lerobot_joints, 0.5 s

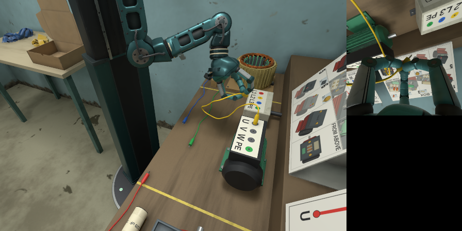R joints -57 -6 116 -31 -112 -7, 354 220 959, 66 26 -71, 24 82 52, 5, tips 0 -14 137, 4 2 131, -12 7 137. Torso joints 813. Base. Camera 627 -317 1355, -59 47 -65, 65 76 -5
{"j1.pos": -57.4, "j2.pos": -5.8, "j3.pos": 115.6, "j4.pos": -30.7, "j5.pos": -112.3, "j6.pos": -7.3, "grip.pos": 3, "thumb_x.pos": 0.0, "thumb_y.pos": -13.8, "thumb_z.pos": 137.5, "index_x.pos": 4.2, "index_y.pos": 2.4, "index_z.pos": 131.4, "middle_x.pos": -12.2, "middle_y.pos": 7.0, "middle_z.pos": 137.3, "t1.pos": 812.5, "forward.pos": 0.0, "left.pos": 0.0, "turn_left.pos": 0.0}

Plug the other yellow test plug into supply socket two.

{"j1.pos": -45.7, "j2.pos": -9.8, "j3.pos": 120.9, "j4.pos": -10.4, "j5.pos": -110.6, "j6.pos": 19.6, "grip.pos": 0, "thumb_x.pos": 0.0, "thumb_y.pos": -5.2, "thumb_z.pos": 131.5, "index_x.pos": 1.5, "index_y.pos": 0.6, "index_z.pos": 130.6, "middle_x.pos": -2.0, "middle_y.pos": 1.0, "middle_z.pos": 129.2, "t1.pos": 812.5, "forward.pos": 0.1, "left.pos": 0.0, "turn_left.pos": 0.0}
